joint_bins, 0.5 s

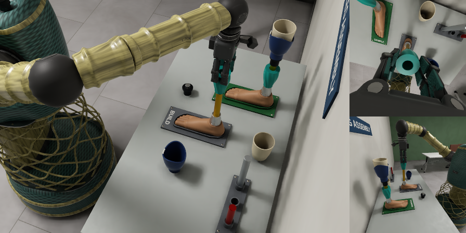R joints 131 26 60 85 -53 -86 -122, 790 -85 327, 0 0 -100, -18 -98 0, 50. Torso joints 441. Base. Camera 809 -921 1192, -12 59 -80, 98 20 0

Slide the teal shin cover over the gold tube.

117 132 124 143 117 146 136 91 128 128 128 128
